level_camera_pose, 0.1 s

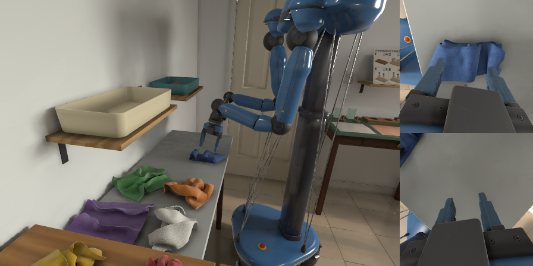R 98 488 1409, -44 83 -34, -60 0 80, 44. L 59 499 1129, -19 98 -11, -90 -13 42, 77. Base. Camera 577, 1 35 94, 100 -2 0
R524622602456583466440500580044 L515625532481598489410487542077 B500500500

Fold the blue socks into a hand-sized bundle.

R525622602 L520626531481598489414489550066
